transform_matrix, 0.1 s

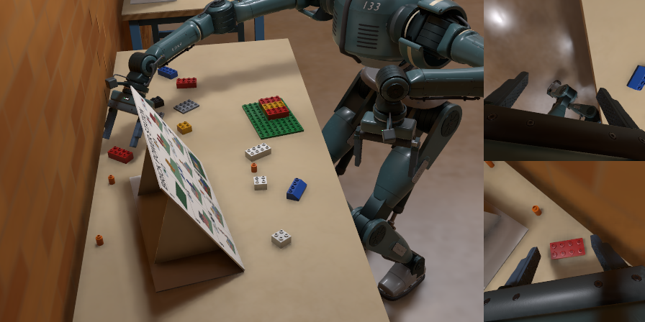R 755 -207 58, 59 27 -76, 42 -91 0, 81. L 371 379 128, 0 1 -100, 51 -86 -1, 110. Base. Camera 1271 1176 977, -45 -69 -58, -82 57 -4
right matrix: 0.690 0.424 0.587 0.755 0.326 -0.906 0.271 -0.207 0.647 0.004 -0.763 0.058; gripper: 0.081
left matrix: 0.858 0.514 -0.002 0.371 0.514 -0.858 0.006 0.379 0.001 -0.006 -1.000 0.128; gripper: 0.110
base: 0.000 0.000 0.000

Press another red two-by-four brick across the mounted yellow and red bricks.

right matrix: 0.708 0.384 0.592 0.762 0.293 -0.923 0.248 -0.204 0.642 -0.002 -0.767 0.039
